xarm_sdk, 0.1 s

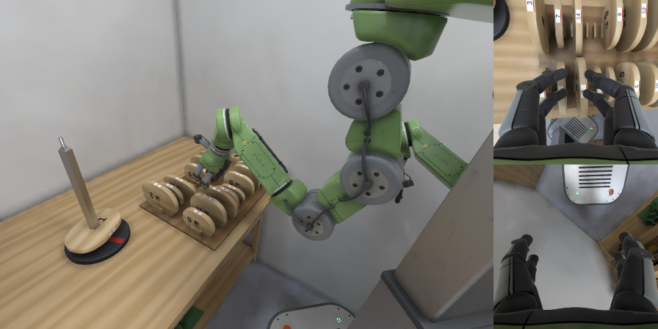R 261 -142 131, 0 0 -100, 0 100 0, 126, tips 18 -74 147, 18 74 147, -18 74 147, -18 -74 147. L 360 456 182, 35 22 -91, 70 -71 10, 25, tips 18 20 147, 18 -21 147, -18 -21 147, -18 20 147. Base. Camera -273 480 637, 82 -20 -53, -19 -98 8
right.set_servo_cartesian([260.9, -141.8, 130.8, -180.0, -0.1, 180.0])
right.set_gripper_position(850)
right.move_thumb(18.4, -73.8, 146.7)
right.move_index(18.4, 73.7, 146.7)
right.move_middle(-18.4, 73.7, 146.7)
right.move_ring(-18.4, -73.7, 146.7)
left.set_servo_cartesian([360.4, 455.5, 182.3, 173.8, -23.7, 47.4])
left.set_gripper_position(171)
left.move_thumb(18.0, 20.5, 146.9)
left.move_index(18.4, -20.9, 146.7)
left.move_middle(-18.4, -21.0, 147.0)
left.move_ring(-18.4, 20.2, 146.9)
base.move(0.0, 0.0, 0.0)

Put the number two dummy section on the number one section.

right.set_servo_cartesian([260.6, -141.8, 130.9, -180.0, 0.0, 180.0])
left.set_servo_cartesian([346.0, 411.1, 164.3, 178.0, -21.1, 48.0])
left.set_gripper_position(169)
left.move_thumb(18.0, 19.8, 146.9)
left.move_middle(-18.4, -21.4, 147.0)
left.move_ring(-18.4, 20.2, 147.0)
base.move(0.0, 0.1, 0.0)
